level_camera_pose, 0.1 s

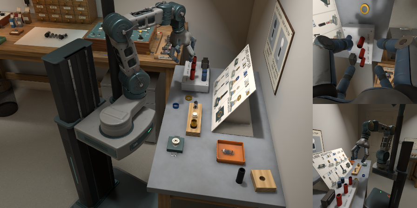R 136 701 1304, 22 95 23, -58 -6 81, 76, tips 0 -47 157, 47 0 157, 0 47 157, -48 0 157. Base. Camera 942, 0 61 79, 100 1 0
R534675576522595523442494581076t500500500i500500500m500500500r500500500 B500500500

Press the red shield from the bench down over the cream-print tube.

done
